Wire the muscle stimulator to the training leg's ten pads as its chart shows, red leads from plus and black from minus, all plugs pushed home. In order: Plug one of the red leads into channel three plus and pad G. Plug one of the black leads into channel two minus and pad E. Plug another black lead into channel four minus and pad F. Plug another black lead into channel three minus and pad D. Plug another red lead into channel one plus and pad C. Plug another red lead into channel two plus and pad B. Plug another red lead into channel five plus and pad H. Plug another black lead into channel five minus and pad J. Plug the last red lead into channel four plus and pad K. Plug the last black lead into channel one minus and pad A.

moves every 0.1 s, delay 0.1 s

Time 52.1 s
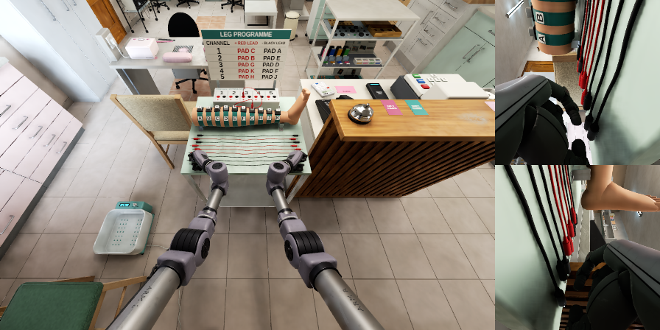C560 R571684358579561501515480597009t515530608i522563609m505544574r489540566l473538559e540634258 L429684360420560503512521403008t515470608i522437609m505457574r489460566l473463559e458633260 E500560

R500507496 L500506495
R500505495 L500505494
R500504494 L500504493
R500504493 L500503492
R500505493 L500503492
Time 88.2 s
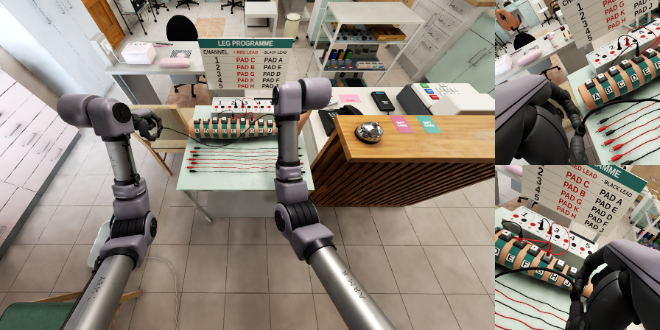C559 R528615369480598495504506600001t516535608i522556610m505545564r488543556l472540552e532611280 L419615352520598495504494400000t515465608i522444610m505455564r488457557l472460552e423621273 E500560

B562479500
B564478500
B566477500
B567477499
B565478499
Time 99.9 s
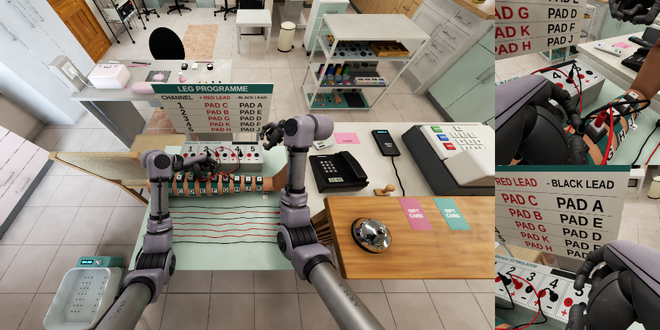C560 R513632346441579483495517598008t515530608i522564609m505543574r489540566l473538559e534632261 L464656323558572462455489411000t515464608i522444610m505454562r488457556l472460551e432647244 E500560

L501509497
L500509497
L500508497
hold
L501506497
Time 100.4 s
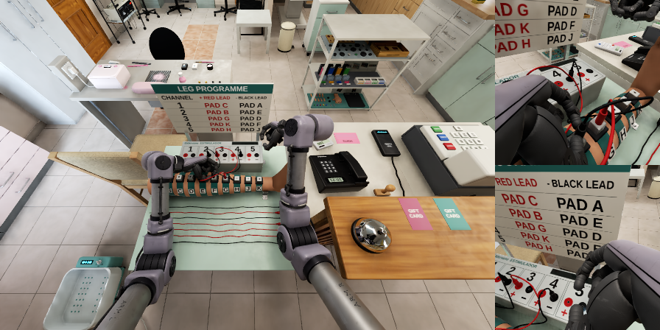C560 R513631346441579483495517598008t515530608i522564609m505543574r489540566l473538559e534632261 L464658323558572462455490411000t514464608i522444610m505454562r488457556l472460551e432647244 E500560

hold
hold
hold
L500506498
L500507497
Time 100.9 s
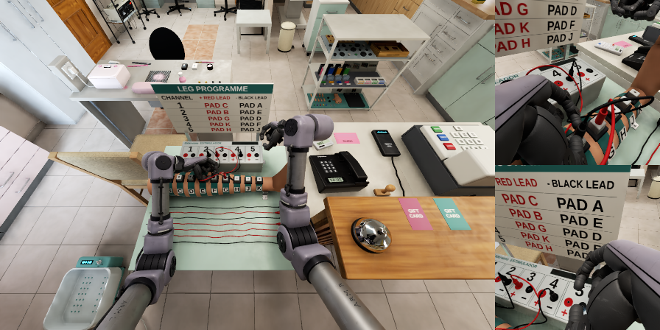C560 R513631346441579483495517598008t515530608i522564609m505543574r489540566l473538559e534632261 L464658323558572462455489411000t514464608i522444610m505454562r488457556l472460551e432647243 E500560

L500508497
hold
L501508496
hold
hold
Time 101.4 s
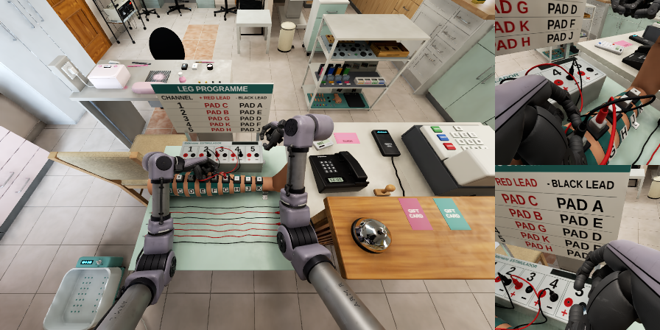C560 R513631346441579483495517598008t515530608i522564609m505543574r489540566l473538559e534632261 L464659323558572462455489411000t514464608i522444610m505454562r488457556l472460551e432648243 E500560

L500504497t505481489m500501501
R501501500500500499500 L500503497t504486493i499514491m500501503r500501502l500501502
R503500504501500496500 L501502497t503497498i500503497m500502507r500502506l501502505
R507499508502501493500 L501501497t502505501i501494500m500501506r500501507l501502507
R511498513503501489500 L501499498t502507501i501493500m500501508r500501506
R514499517503502486500 L500497499t501508502i501493501m500500506r500501505l500500504
R515498520504502484500 L500492500t500505500i500497500l500500502
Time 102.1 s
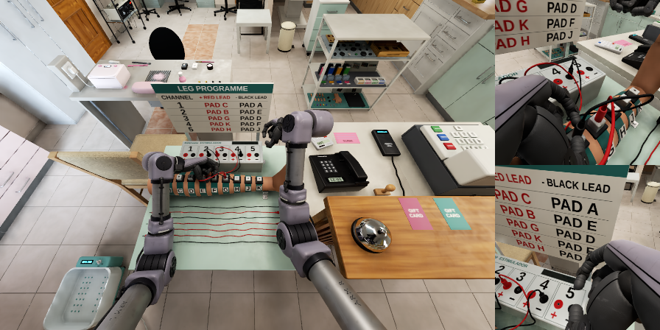C560 R516631348447584485497515599008t515530608i522564609m505543574r489540566l473538559e533629263 L464659323557572462455489411002t515466608i522440609m505456569r489459562l473462557e432647243 E500560

R515499520505502483500 L500487500t500501500
R514499519505502485500 L499479501500499501500i500501500
R512499516504502487500 L497472501500498502500
R510499512503501490500 L492470503502494506500t500499500
R507499508502501493500 L487474505503491511500
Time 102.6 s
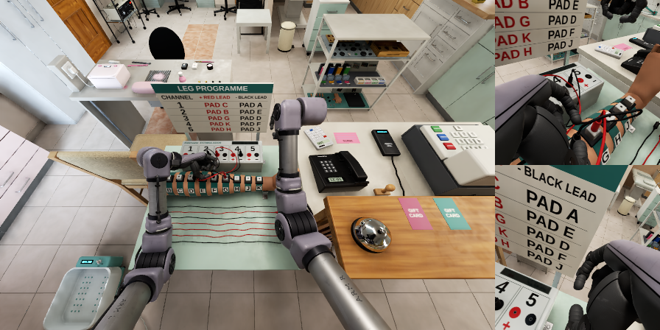C560 R525631359473596494503508600008t515530608i522564609m505543574r489540566l473538559e531622268 L464650323557573463456488411010t516471609i522436610m505456574r489460566l473462560e431646246 E500560

R504501504501501496500 L484477506504489513500
R501500502 L484480507505488514500
L484484507504488514500
L484485507504488515500
L484486507504488515500
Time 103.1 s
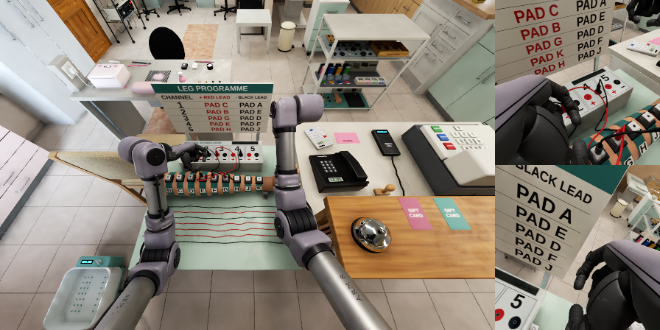C560 R527631362480598495505506600008t515530608i522564609m505543574r489540566l473538559e531621269 L456640326547586477476488404009t516470609i522437610m505456574r489460566l473462560e436644250 E500560

L485486506504488515500
L487487506504490513500
L488489505503491511500
L491493504502493509500
L494495503502495507500
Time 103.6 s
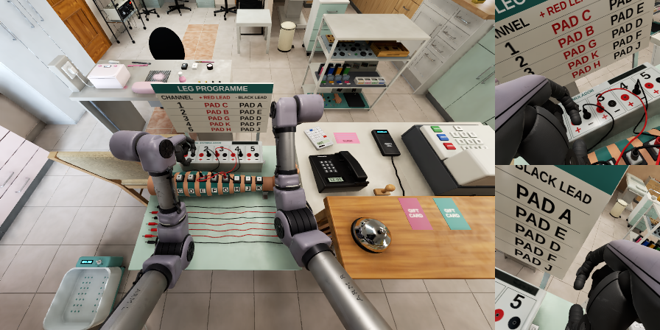C560 R527631362480598496505506600008t515530608i522564609m505543574r489540566l473538559e531621269 L447632330527596493501492400009t516470609i522437610m505456574r489460566l473462560e446641254 E500560

L497497502
hold
hold
hold
B499500500
B495502500
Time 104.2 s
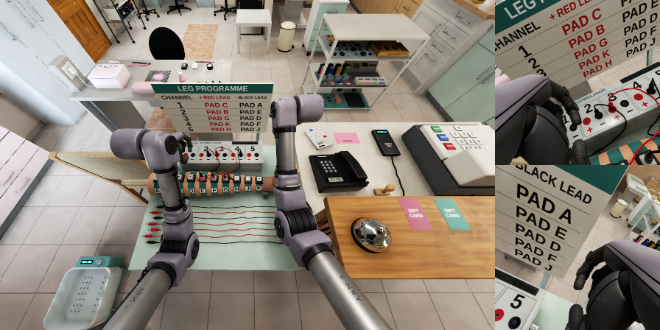C560 R527631362480598496505506600008t515530608i522564609m505543574r489540566l473538559e531621269 L445631331521598495505494400009t516470609i522437610m505456574r489460566l473462560e449640256 E500560

B486504500
B476508500
B467511500
B458513500
B450515501
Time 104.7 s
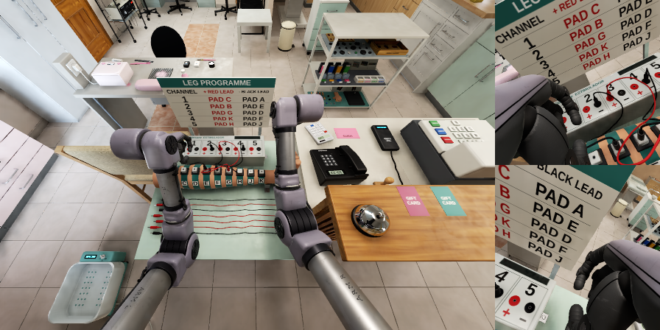C560 R527626361480598495504506600008t515530608i522564609m505543574r489540566l473538559e532616271 L445626331521598495506494400009t516470609i522437610m505456574r489460566l473462560e451635257 E500560

L500501499 B444518501
B440519501
B436520500
B433521500
B434521500
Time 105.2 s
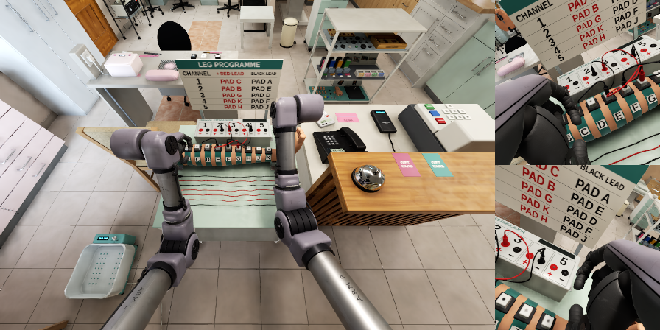C560 R527627363480598495503506600008t515530608i522564609m505543574r489540566l473538559e531617271 L445627332521598495506494400009t516470609i522437610m505456574r489460566l473462560e450636256 E500560

B434521501
B438520501
B442518500
B448516500
B454514500
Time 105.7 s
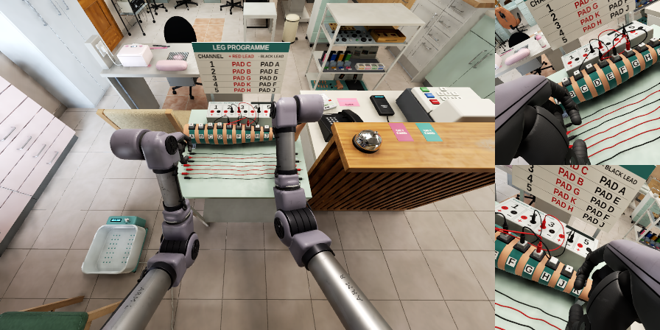C560 R527627362480598496505505600008t515530608i522564609m505543574r489540566l473538559e531616272 L445626332521598495505494400009t516470609i522437610m505456574r489460566l473462560e450635259 E500560

B462512501
B471509501
B480507500
B490503500
hold
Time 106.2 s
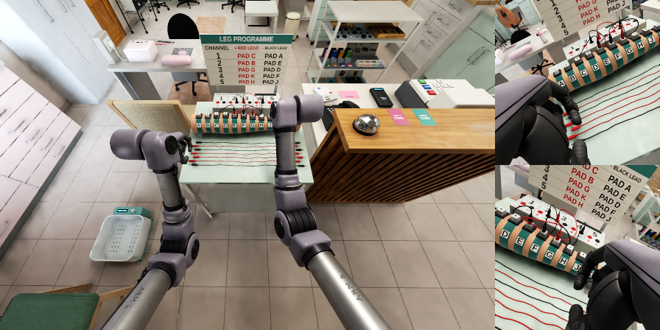C561 R529624360480598495504506600008t515530608i522564609m505543574r489540566l473538559e534614268 L447624329521598495506494400009t516470609i522437610m505456574r489460566l473462560e453633253 E500560

hold
hold
hold
R508507498500501497500 L498507504500499503500
R517514495501503494500 L495515509501498506500
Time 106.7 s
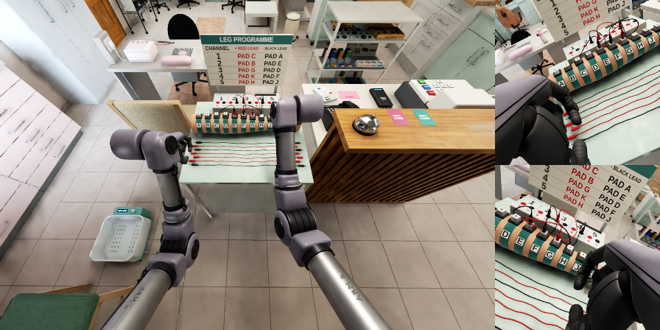C561 R530624360480598495504505600008t515530608i522564609m505543574r489540566l473538559e534614268 L447624329521598496506494400009t516470609i522437610m505456574r489460566l473462560e453633253 E500560

R526522492501504492500 L493522514501496509500
R531526491501505490500 L491526517501495511500
R537531490501506487500 L490531520502494513500
R538533490501506486500 L488534521502494514500
R538535490501506486500 L489536521502494515500
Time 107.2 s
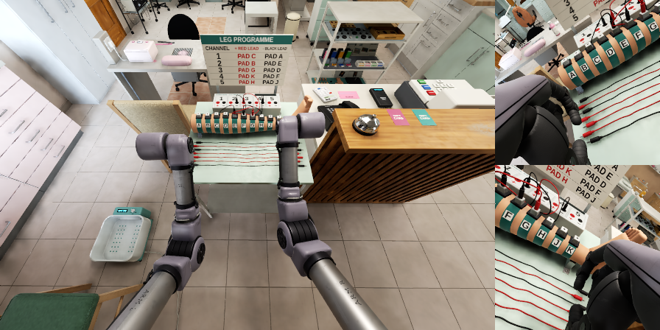C560 R546641356498600498514502599008t515530608i522564609m505543574r489540566l473538559e536626262 L442641338503600498515498401009t516470609i522437610m505456574r489460566l473462560e457638251 E500560

R537535491502506485500 L489535521502495515500
R537538490502506484500 L489538521503495516500
R534539492502505484500 L489540520503495517500
R528540496501504482500 L491542517502496518500
R521541499501503482500 L492541513502498519500
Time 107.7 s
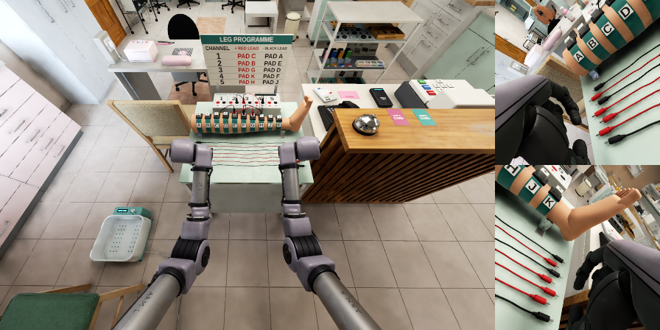C560 R566661351525597500523494597008t515530608i522564609m505543574r489540566l473538559e541637252 L435660349475597499523505403009t516470609i522437610m505456574r489460566l473462560e460638250 E500560

R512536502501501484500 L493537509502499517500
R507530503500500486500 L495531505501500514500
R503520504500500490500 L497521504501500510500
R501514503501500493500 L498514503501500507500
R501508501 L499508501
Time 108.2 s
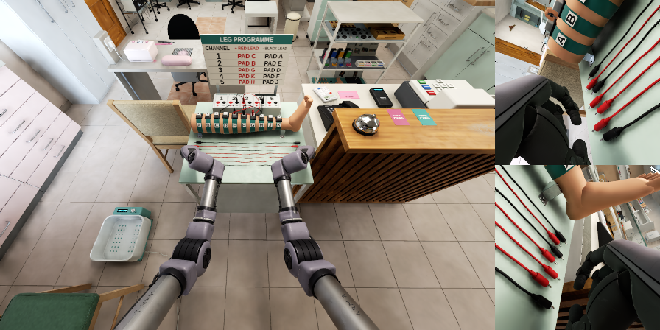C560 R572676352548588500523488597008t515530608i522564609m505543574r489540566l473538559e542639249 L431676353452588500523512403009t516470609i522437610m505456574r489460566l473462560e461639249 E500560

hold
hold
hold
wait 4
R500502501500500496500 L500502500500501504500
R500504501500500493500 L501505501500501507500
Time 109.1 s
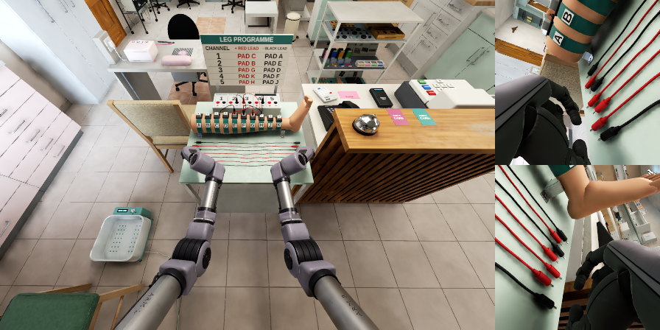C560 R573677352550587500522487597008t515530608i522564609m505543574r489540566l473538559e542639248 L431677353450587500522513403009t516470609i522437610m505456574r489460566l473462560e461639249 E500560

R499507500500499490500 L501508501500501510500
R499509501500499487500 L501508502500501512500
R499511501500500486500 L501510501500502514500
R499510501500500485500 L502511502501502515500
R499510501500499486500 L502511501501502514500
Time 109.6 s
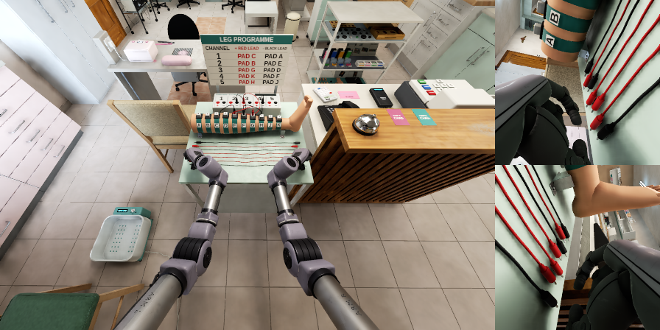C560 R573680353566576500519483597008t515530608i522564609m505543574r489540566l473538559e542638249 L431680354435576501517517403009t516470609i522437610m505456574r489460566l473462560e462638249 E500560

R499509500500499488500 L501509501501502512500
R500507501500499491500 L500507501500502510500
R500506500500499493500 L500506501500501507500
R500508500 L499507500
R501512498 L499510498500500501500
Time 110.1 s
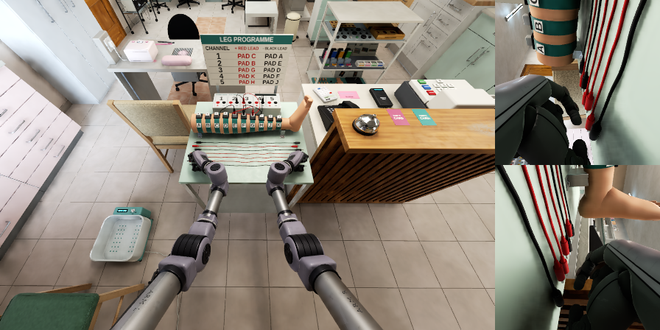C560 R573684353579561501514480597008t515530608i522564609m505543574r489540566l473538559e542637252 L431684354421561504511520403009t516470609i522437610m505456574r489460566l473462560e461637252 E500560

R501510497 L499509496
R500506496 L500506495
R500504495 L500505494
R500504494 L500504493
R500504494 L500503492
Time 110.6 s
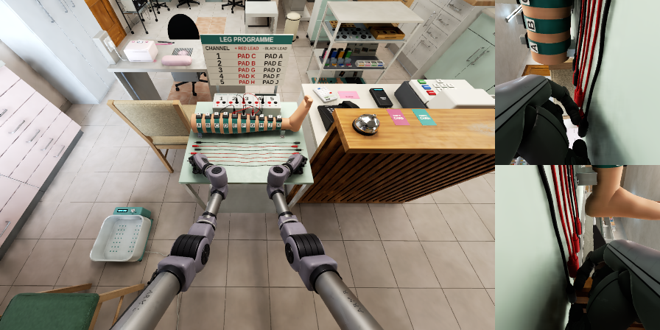C560 R573688352580560501514479597008t515530608i522564609m505543574r489540566l473538559e543637252 L430688353420560504510520403009t516470609i522437610m505456574r489460566l473462560e460638251 E500560

R500505494 L499504492
R500505494 L499504494
R500506495i500499501 L499503496
hold
R500505498
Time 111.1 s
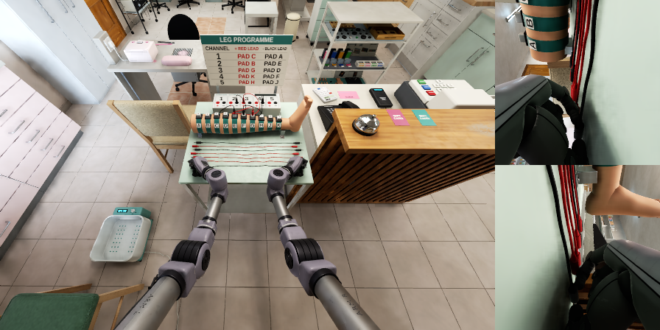C560 R573689349580560502514478597008t515530608i522563609m505543574r489540566l473538559e543639249 L430689349420560504510521403008t515469608i522437610m505456574r489460566l473462560e460640247 E500560

hold
Ri500502501 Lt500502501
Rt501499501
Lt501503501i500501500
Ri500502500
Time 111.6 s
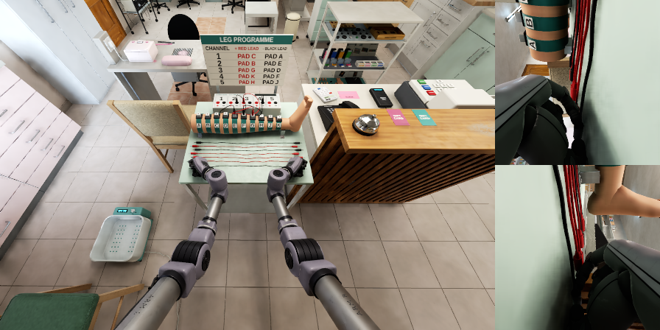C560 R573690349580560502514479597007t515530608i522562610m505543574r489540566l473538559e543639249 L430689349420560504510521403008t515469608i522437610m505456574r489460566l473462560e460640247 E500560

hold
Rt501500501i500499500 Lt501501501i500501500
Rt501504500i500495500 Lt501497501i500504500
Rt501505500 Lt501496501i500505500
Ri500495500 L500503499i500505500
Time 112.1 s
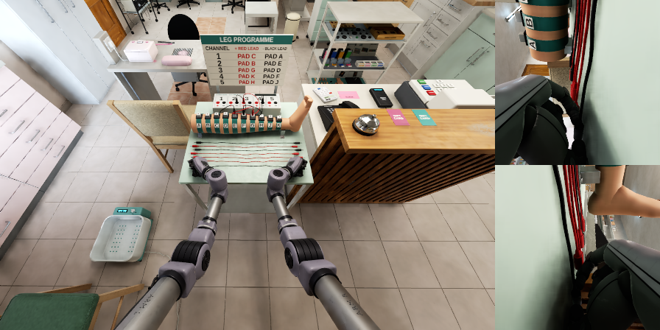C560 R573690349580560502514479597008t515530608i522563610m505543574r489540566l473538559e543639249 L430689349420560504510521403008t515470608i522438610m505456574r489460566l473462560e460640247 E500560

R500502499i499495500 Lt500496500i499505500
Rt500502500i500495500 L500503498i499505500
Rt500499500i500498499 Lt500501499i500501499
Rt501503498i500496497m500500498r500500498l500500498 Lt501498498i500503498m500500499r500500499l500500499
Rt501507496i499493495m500500497r500500497 Lt502494496i500507496m500500497r500500497l500500497
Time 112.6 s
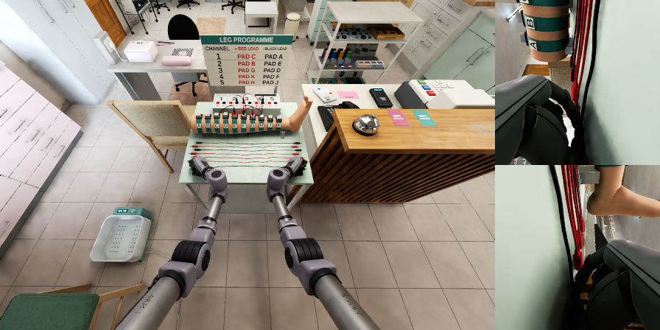C560 R573686350580560502513479597001t515534609i522557610m505543574r489540566l473538559e544635249 L430685349420560504511521403001t515466609i522443610m505456574r489460566l473462560e461636247 E500560

Rt501508496m500500497l500500497 Lt501492496i499509496
Rt501508496i499492496m500500497r500500497 Lm500500497r500500497
Rt501508497m500500497r500500497l500500498 Lt501492497m500500497r500500497l500500498
Rm500500497l500500498 Li499509496m500500497l500500498
Rm500500497r500500497l500500498 Lm500500497r500500497l500500498
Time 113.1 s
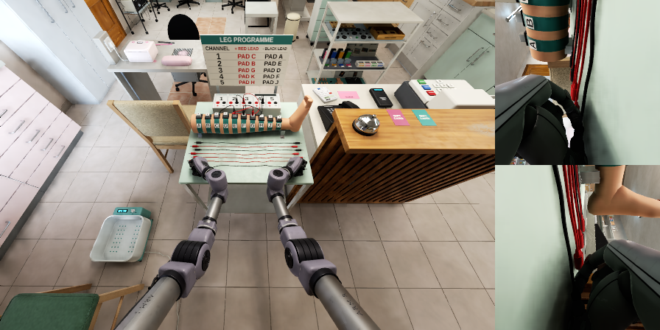C560 R573690349580560502514479597000t515535607i522557609m505543570r489540562l473538556e543639249 L430689349420560504510521403000t515465608i522444609m505456570r489460562l473462556e460640247 E500560

Rm500500497l500500498 Lm500500497r500499497l500500498
R500498499499500501500 L500499499499500499500
R499493501499500503500t502508497m500500497r500501498l500501498 L501494500499501497500m500500497r500499497l500499498
R498485505499499506500t502506498i500493497r500501498 L502485504499501494500m500500497r500499498l500499498
R497477508499499509500t502503499i500496498m500501498r500501498l500501498 L503477508499501490500t502495498i499506497r500499498
